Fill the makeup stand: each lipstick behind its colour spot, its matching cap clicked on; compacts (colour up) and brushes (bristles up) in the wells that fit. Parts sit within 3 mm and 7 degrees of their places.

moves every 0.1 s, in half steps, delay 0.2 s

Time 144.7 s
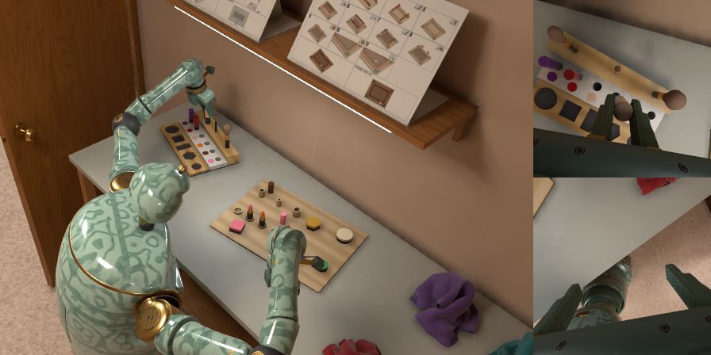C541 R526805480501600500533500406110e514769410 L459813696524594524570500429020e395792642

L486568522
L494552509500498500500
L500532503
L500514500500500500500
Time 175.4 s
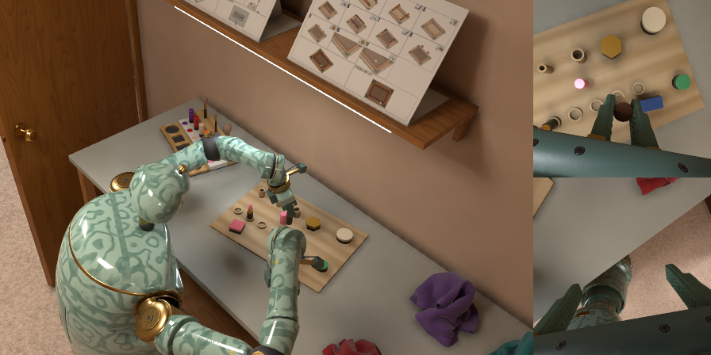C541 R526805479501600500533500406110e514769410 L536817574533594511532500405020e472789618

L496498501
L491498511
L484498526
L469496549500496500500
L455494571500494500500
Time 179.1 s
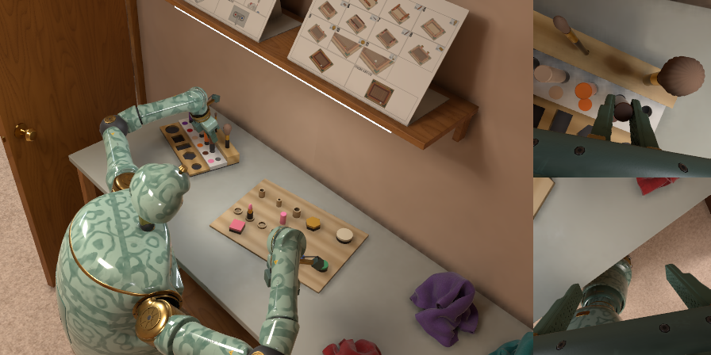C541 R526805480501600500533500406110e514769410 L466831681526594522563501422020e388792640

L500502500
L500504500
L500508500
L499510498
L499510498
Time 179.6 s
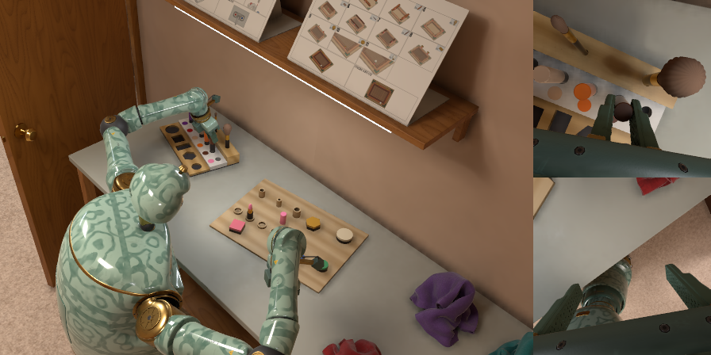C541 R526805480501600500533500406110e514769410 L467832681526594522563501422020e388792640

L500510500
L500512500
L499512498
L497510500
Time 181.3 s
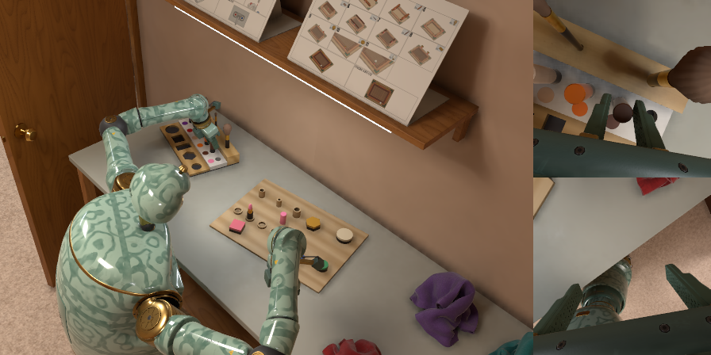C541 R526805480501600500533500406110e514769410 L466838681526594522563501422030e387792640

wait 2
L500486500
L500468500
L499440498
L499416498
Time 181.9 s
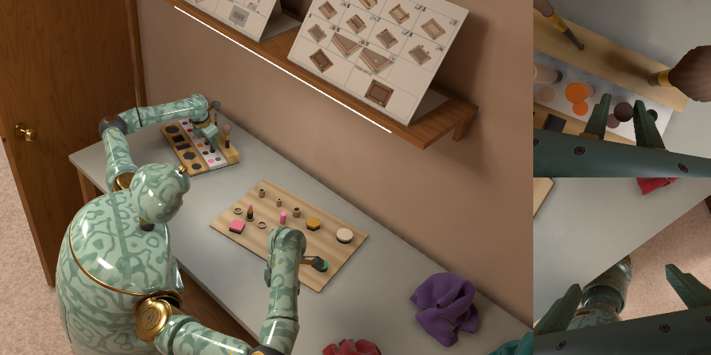C541 R526805480501600500533500406110e514769410 L466836682526594522563501422030e387792640

L499400498
L500398500
L505408494
L511432485
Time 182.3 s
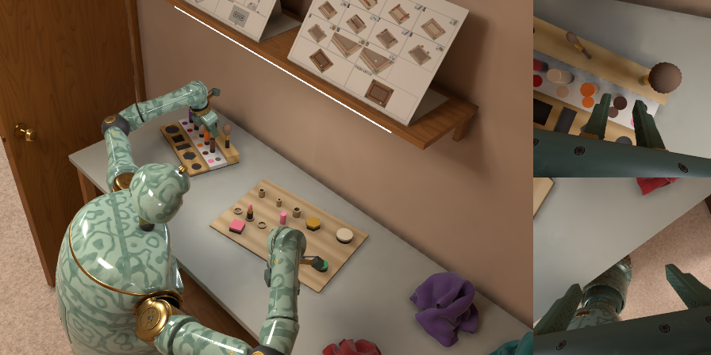C541 R526805479501600500533500406110e514769410 L466819681526594522563501422030e392792641

L523462467
L538488446500502500500
L552508428500504500500e523500505
L560520418500506500503e529500506
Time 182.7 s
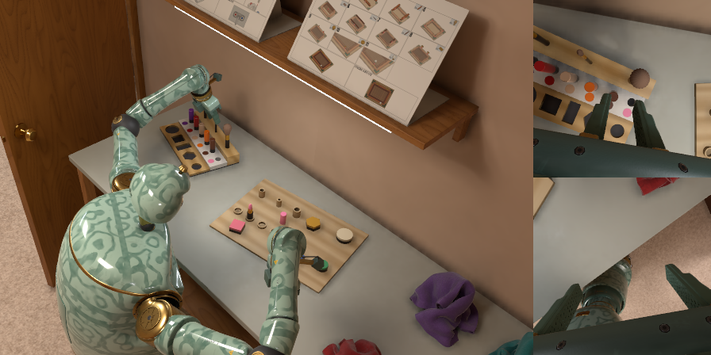C541 R526805480501600500533500406110e514769410 L470807677526594522563501422030e399793643

L563524413500506500500e533500506
L565526409497506500500
L565526409497508500500
L562528411499508498503
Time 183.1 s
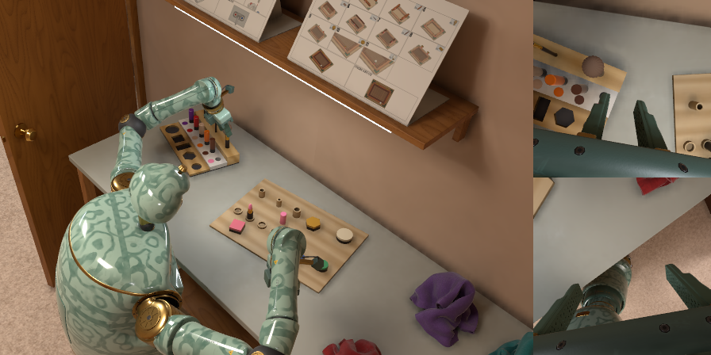C541 R526805480501600500533500406110e514769410 L483811660527594522560502420033e406793644

L562526411500508500500
L564524410500510500500
L565524409500510500500
L563526413499510498503
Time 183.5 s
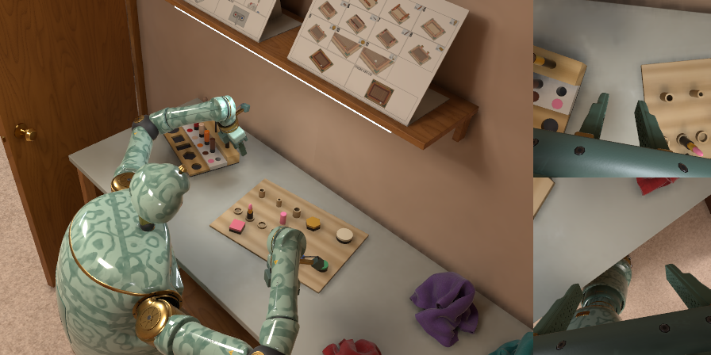C541 R526805480501600500533500406110e514769410 L499817639528594520554501416036e419794644

L562524414499510498500
L562526411499508498500
L564526410500508500500
L564526410500508500500
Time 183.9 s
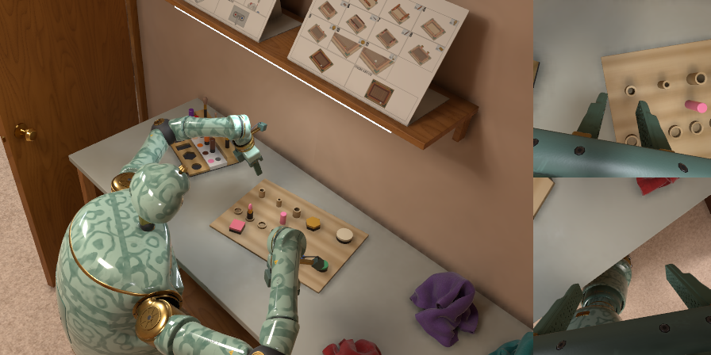C541 R526805480501600500533500406110e514769410 L511822624530594518549501413039e435797641

L563524413499508498500
L560524415499506498500
L552526428499506498500
L540526442
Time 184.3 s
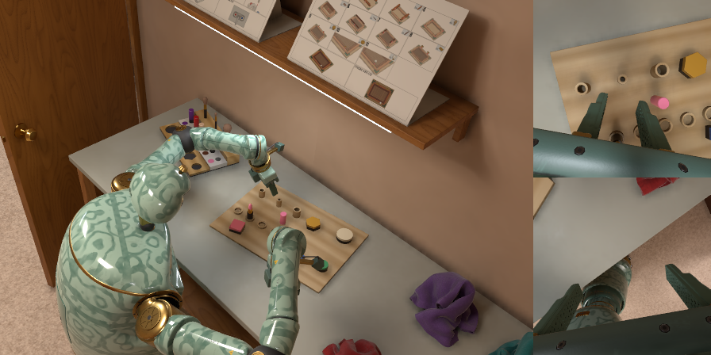C541 R526805479501600500533500406110e514769410 L524828606530594516545501411039e453799633

L525524463
L513518481
L504510492500502500500
hold
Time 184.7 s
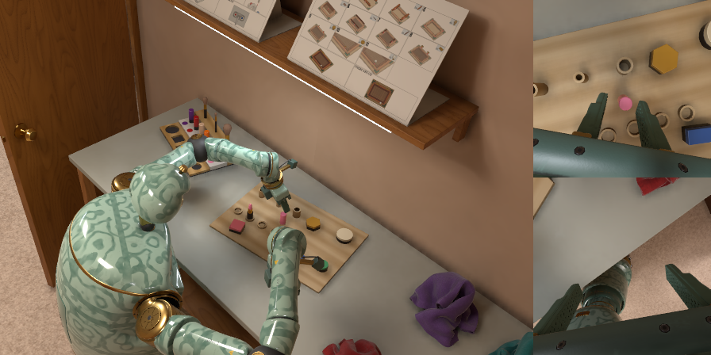C541 R526805479501600500533500406110e514769410 L532833595531594515543500410039e460801628

hold
L498522501
L498544501
L500552500
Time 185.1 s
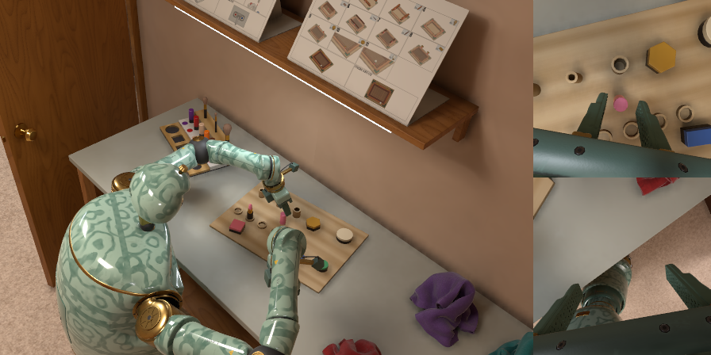C541 R526805479501600500533500406110e514769410 L533834594531594515542501409039e460803628

L500546500
L499532498
L497514500
hold
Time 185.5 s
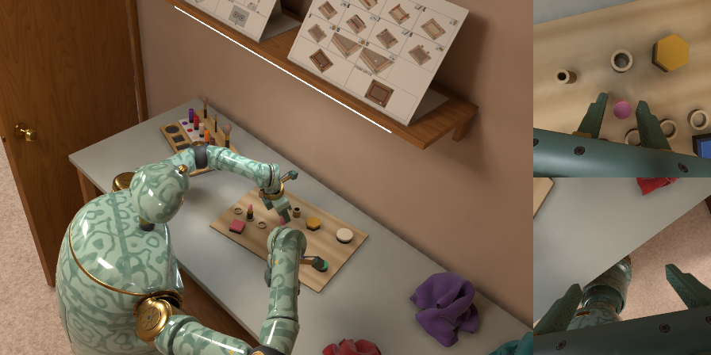C541 R526805479501600500533500406110e514769410 L533845595531594515542501409039e459809628

L498500501
L500500500500500500461
hold
hold
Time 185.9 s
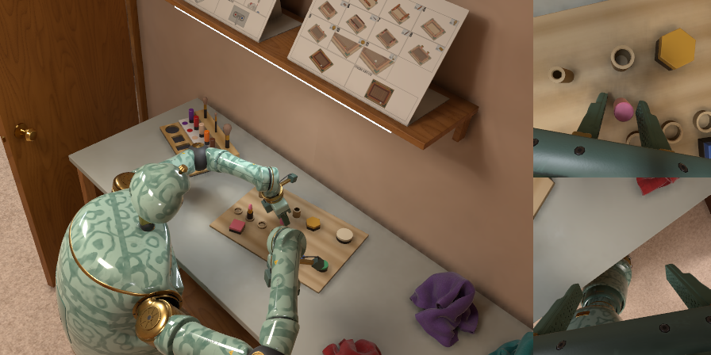C541 R526805479501600500533500406110e514769410 L533846595531594515542501409039e459809628

hold
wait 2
L497486500
L492472499
L473454493500498500500
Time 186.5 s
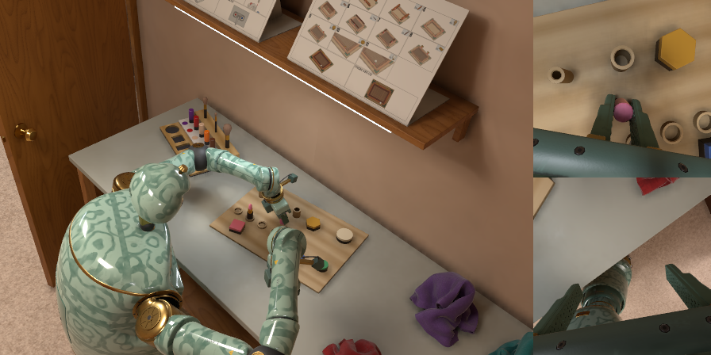C541 R526805479501600500533500406110e514769410 L533846594531594515542501409020e459809628

L452442488500496500500
L433440482500494500500
L422444480501492502500
L426454482501492502500
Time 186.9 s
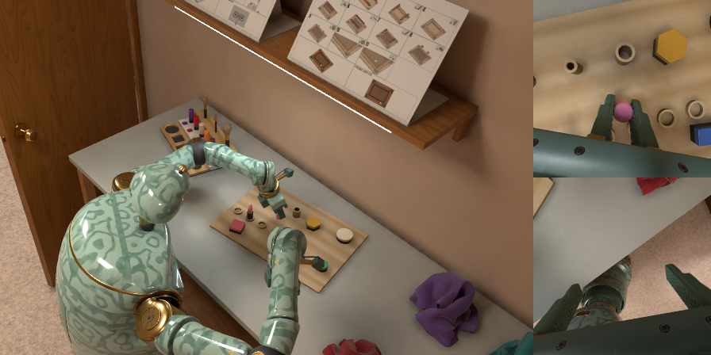C541 R526805479501600500533500406110e514769410 L526836593531594516544500410020e456801631

L438464483500494503500
L456476487
L473484493
L486492498500498500500
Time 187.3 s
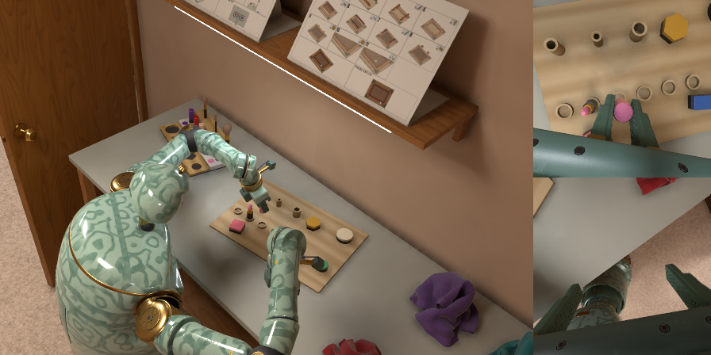C541 R526805479501600500533500406110e514769410 L512827588530594517548501412020e452792634

hold
hold
hold
L490500517
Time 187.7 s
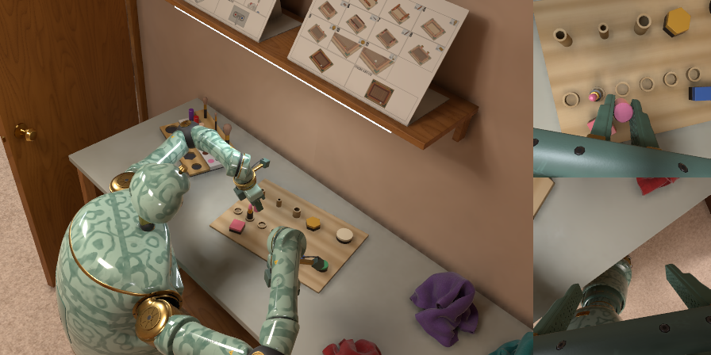C541 R526805479501600500533500406110e514769410 L510826588530594517549501413020e451791634

L480500534
L476502542
L478504538
L486506525
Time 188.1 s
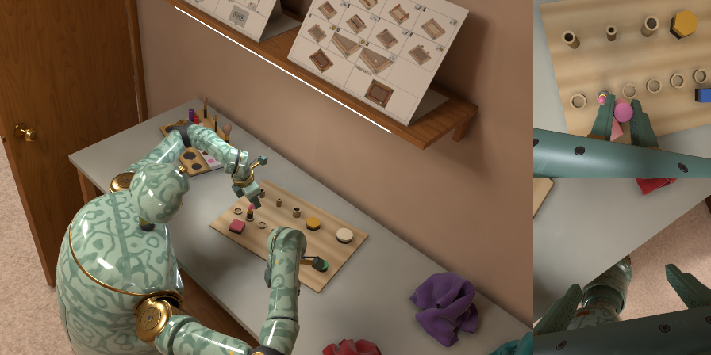C541 R526805480501600500533500406110e514769410 L506826595530594517549500413020e445792637

L492508513
L496518505
L498528504
L497538502
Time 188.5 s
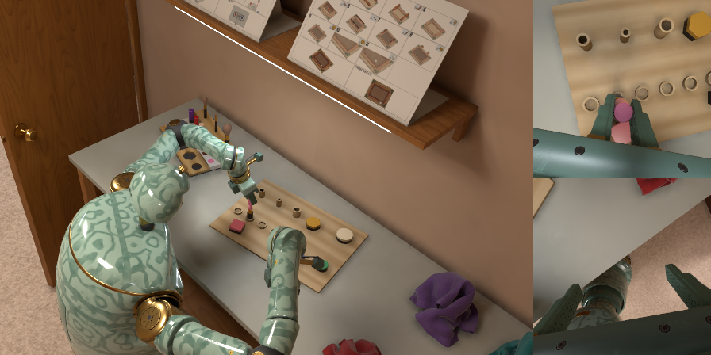C541 R526805479501600500533500406110e514769410 L505829597530594517549501413020e441794639

L498542501
L499540498
L499534498
L499526498
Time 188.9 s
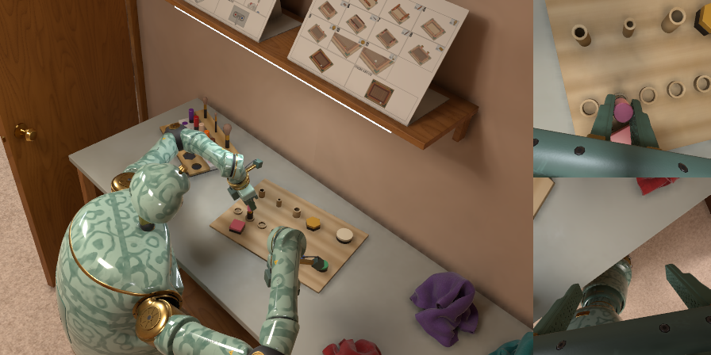C541 R526805479501600500533500406110e514769410 L505837598530594518549501413020e440799639

L498528501
L500530500
L500524500
L500510500
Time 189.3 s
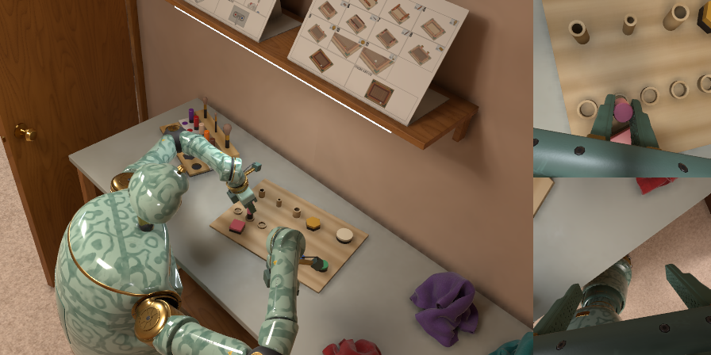C541 R525805479501600500533500406110e514769410 L505838598532593518549500413021e439800640

L500490500
L500464500
L497434500
L497420500
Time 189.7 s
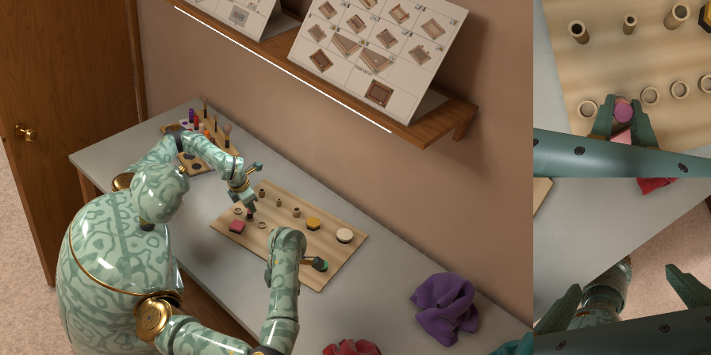C541 R526805480501600500533500406110e514769410 L505835598530594517549501413020e440798639

L499420498
L500436500
L498454501
L498474501
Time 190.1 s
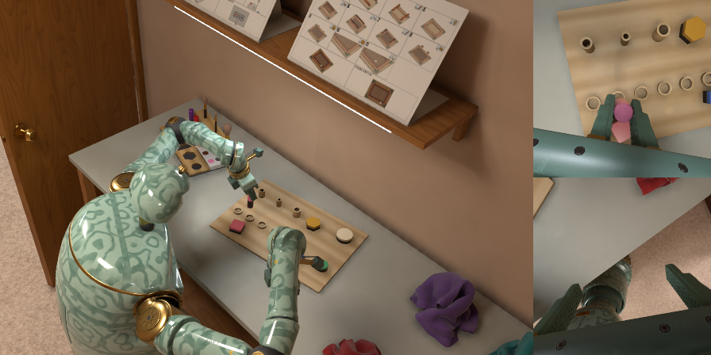C541 R526805479501600500533500406110e514769410 L505820598530594517549500413020e441789639

hold
hold
hold
hold
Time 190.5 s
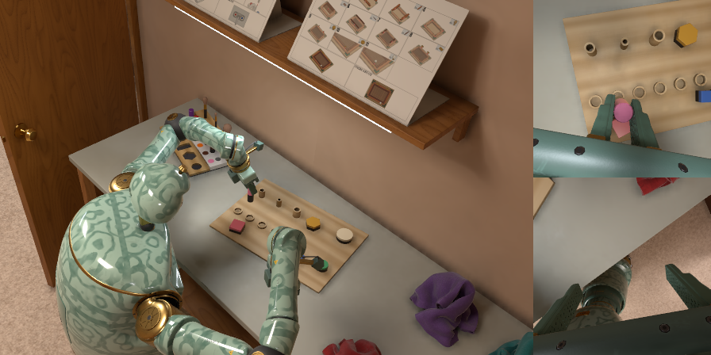C541 R526805479501600500533500406110e514769410 L505817598530594517549500413020e441787638

L499500498
hold
L499502498
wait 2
L500498500
L500498503
L498500514500498500500
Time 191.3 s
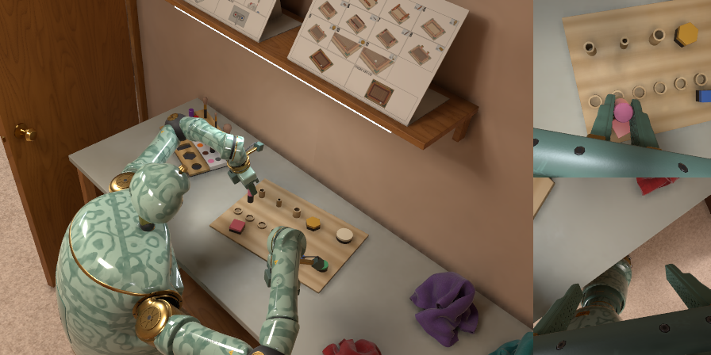C541 R526805479501600500533500406110e514769410 L505817598530594517549500413020e442787638

L495500528500496500500
L492502555500494500500
L488504580500490500500
L482506599500488500500
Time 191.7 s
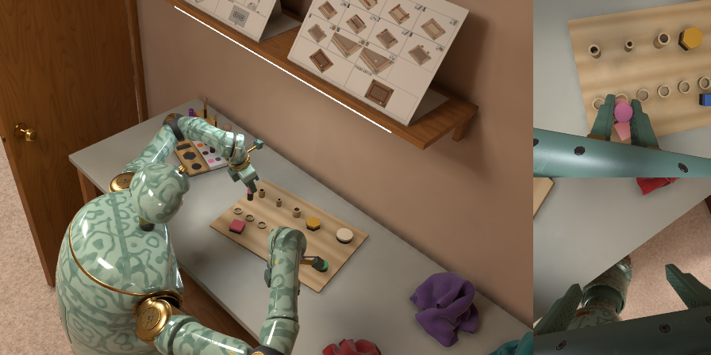C541 R526805479501600500533500406110e514769410 L504818603530594518551501414020e438788640

L478504604500490500500
L472504606502490499500
L468504604502490499500
L463504603501490502500
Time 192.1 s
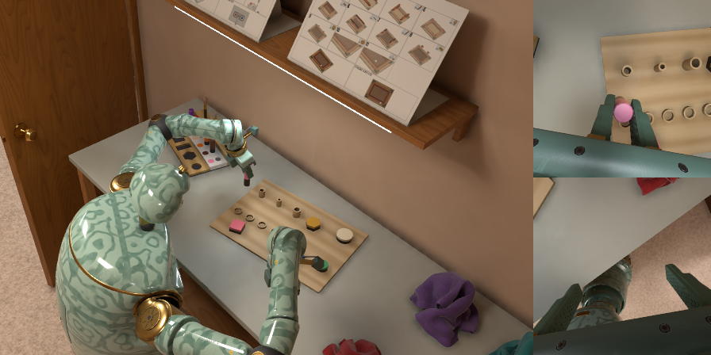C541 R526805480501600500533500406110e514769410 L499819625528594520557500418020e424792644

L458504603501490502500
L453506600500490500500
L448506596500490500500
L443504595500492500500
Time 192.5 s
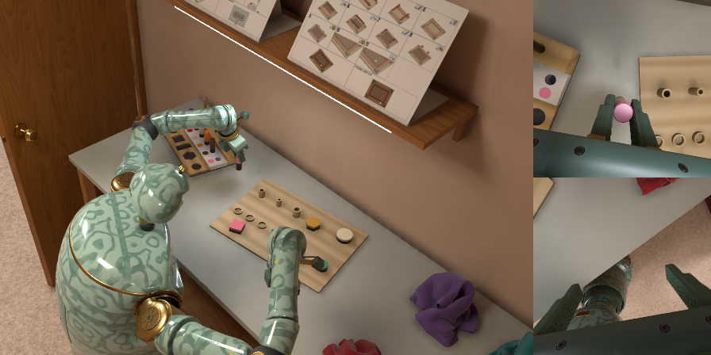C541 R526805480501600500533500406110e514769410 L491820646526594522563500422020e410794644

L439506587501492502500
L441510576503494500500
L446516563502494499500
L461530542
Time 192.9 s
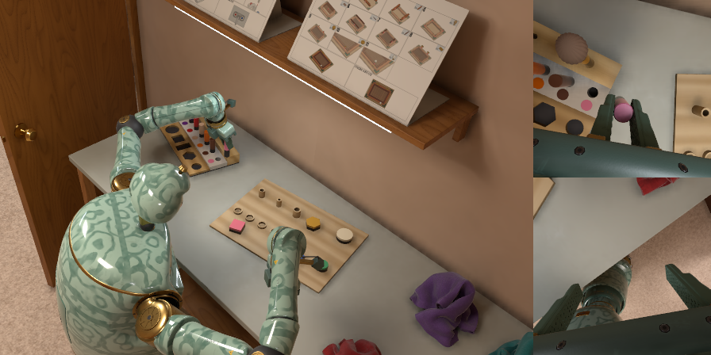C541 R526805480501600500533500406110e514769410 L478822664524594523567501426020e397794643

L477544523
L490542510
L497528502
L497512500
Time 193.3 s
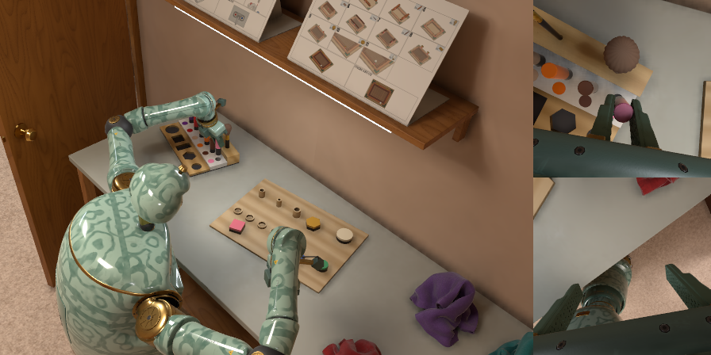C541 R526805480501600500533500406110e514769410 L473830670524594524568501427020e391793641

L499504498
hold
hold
hold
hold
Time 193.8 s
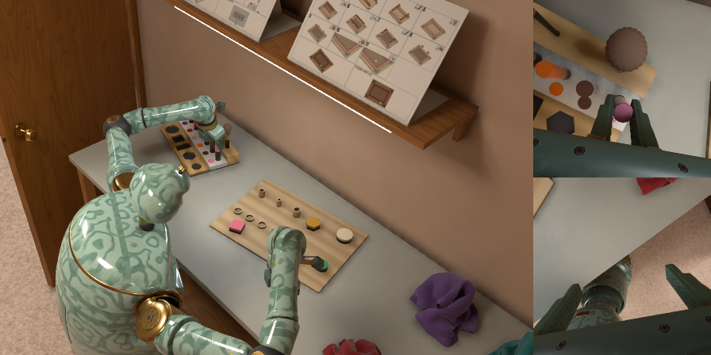C541 R526805480501600500533500406110e514769410 L473831670524594524568501427020e390793641

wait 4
L499502498
L500508500
L500510500
L500510500
L499510498
L499512498
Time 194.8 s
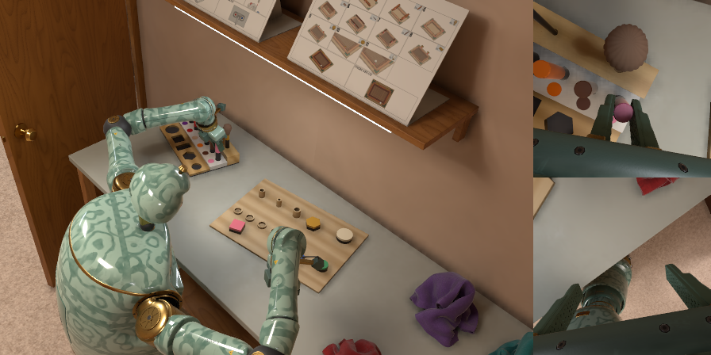C541 R526805480501600500533500406110e514769410 L473833670524594524568501427020e390793641

L499512498
L497510500
L500510500
L500510500
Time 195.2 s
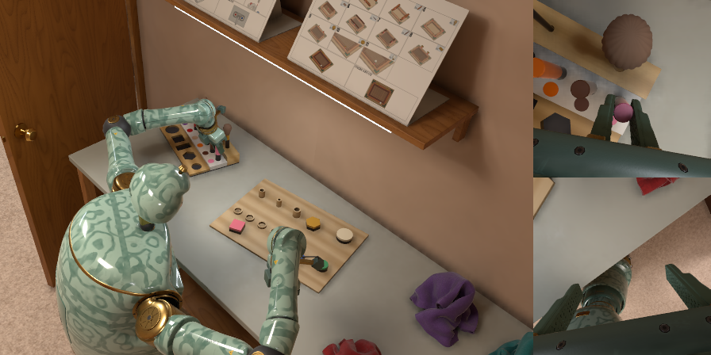C541 R526805480501600500533500406110e514769410 L473836670524594524568501427020e390793641

L500512500
L499508498
hold
hold
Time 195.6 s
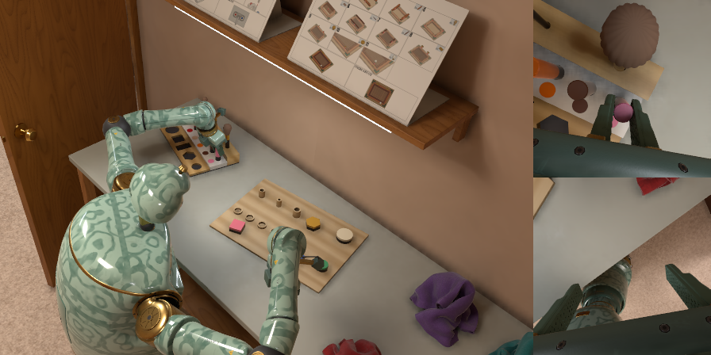C541 R526805480501600500533500406110e514769410 L473838670524594524568501427020e390793641

hold
L500502500500498500510
hold
L500500500
hold
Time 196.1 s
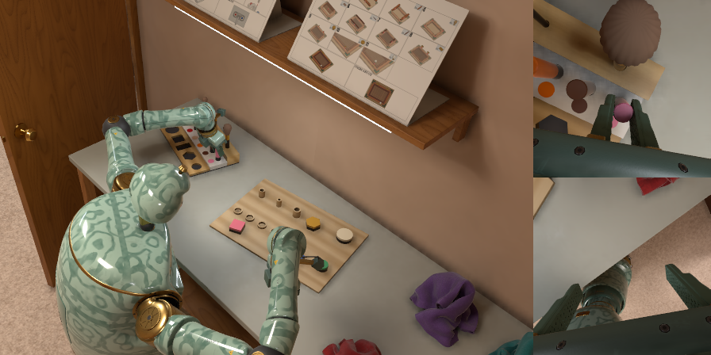C541 R526805479501600500533500406110e514769410 L473838670524594524569501427030e390793641

hold
hold
L497484500
L497468500
L500442500
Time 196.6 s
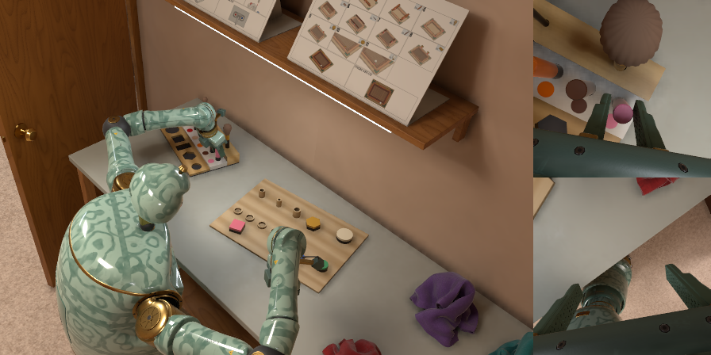C541 R526805480501600500533500406110e514769410 L473837670524594524569501427030e390793641

L503426498
L512426489500504500500
L524446478500506500500
L545472460502510499500
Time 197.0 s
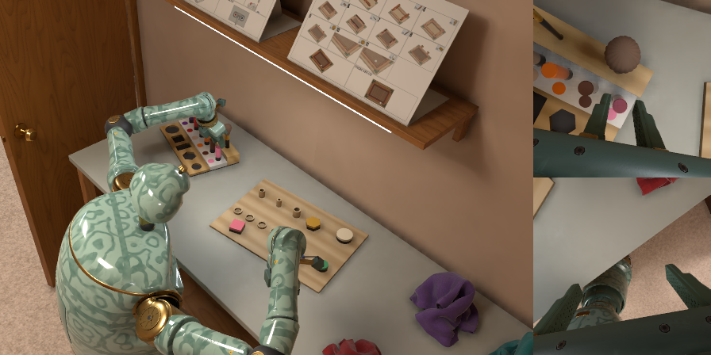C541 R526805479501600500533500406110e514769410 L474824669525594524568501427030e393793641

L567494442502514499500
L580506430503516498500
L587512426502518496506e569508507
L586514424502518496500e571506503
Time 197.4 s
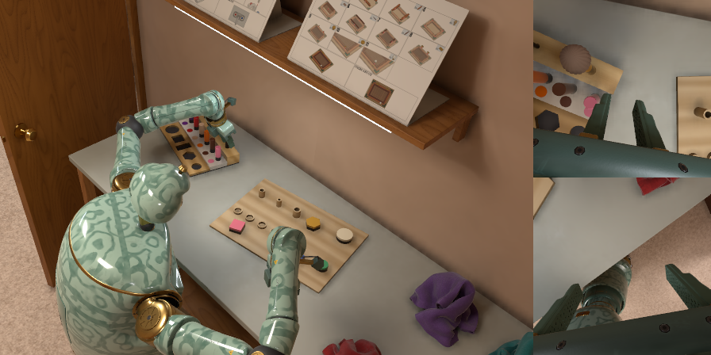C541 R526805480501600500533500406110e514769410 L487821659528593523561501421030e404795644

L586512424502518496508
L586512424502518496500
L589512424501518494508
L589512424501516494500
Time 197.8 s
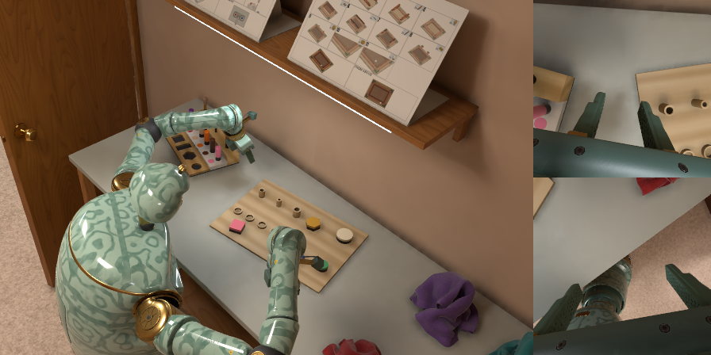C541 R526805479501600500533500406110e514768410 L505824644532592521550501414045e420797644

L584512425501516494508
L586512424502516496500
L587512426502516496507
L587512426501514494500
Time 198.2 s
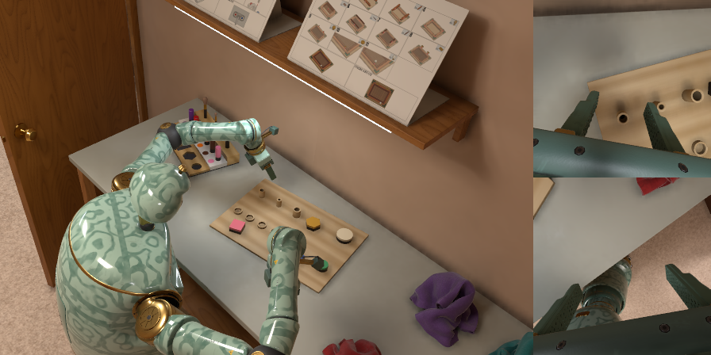C541 R526805480501600500533500406110e514768410 L526827626537591517539501408068e438800640

L586512424501512494505
L586510424501512494500
L587510426501512494500
L585512427501510494500
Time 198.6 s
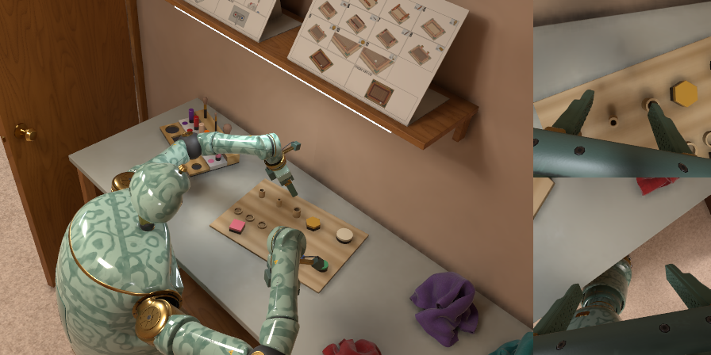C541 R526805480501600500533500406110e514768410 L542830613541590514531501405073e456802631

L585512427501508494500
L585510427501508494500e569498431
L585510427503508493500e564494425
L587510428503506493500
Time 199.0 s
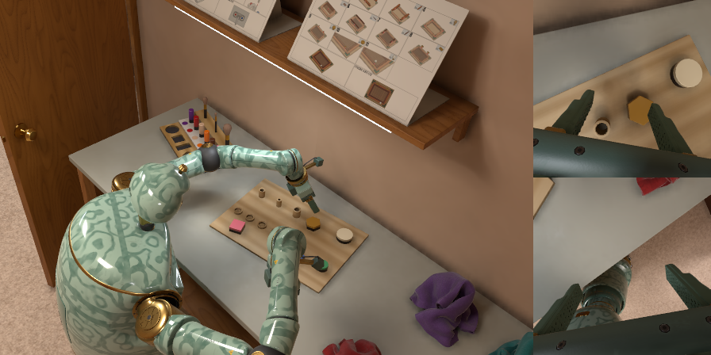C541 R526805479501600500533500406110e514769410 L560833598544589511525500403073e472803617

L583510431501506494500
L572514439501504494500
L558516451501502494500
L540516469
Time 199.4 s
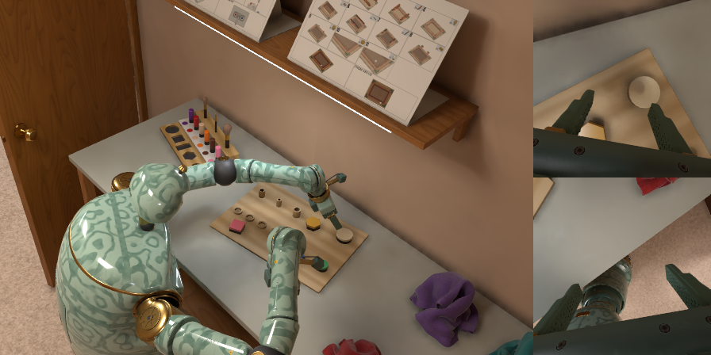C541 R526805479501600500533500406110e514768410 L577836583547588510520501402073e484802598

L521514485
L508508497
hold
hold
